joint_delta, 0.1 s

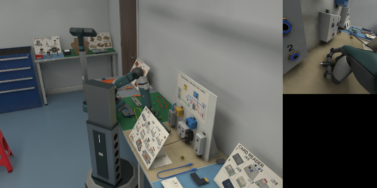R joints 90 46 124 -36 44, 98 -528 846, 42 -27 -87, -55 -84 0, 1, tips 18 34 106, 27 56 107, 6 44 69. Torso joints 667. Base. Camera -1528 -1147 2063, 79 42 -44, 47 -88 0

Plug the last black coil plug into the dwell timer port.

R500503499499500499t501512494i494491495m500500498 B500500500
